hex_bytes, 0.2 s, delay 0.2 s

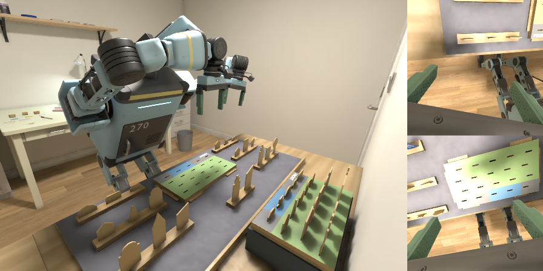R 33 174 730, 0 100 0, -66 0 -75, 110. L 164 214 1057, -12 98 -18, -81 -20 -55, 110. Base. Camera 444, 1 36 93, 100 -3 0

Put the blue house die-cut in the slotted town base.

8008008008008008000008B789A8BC76C7FD9C1000800800800
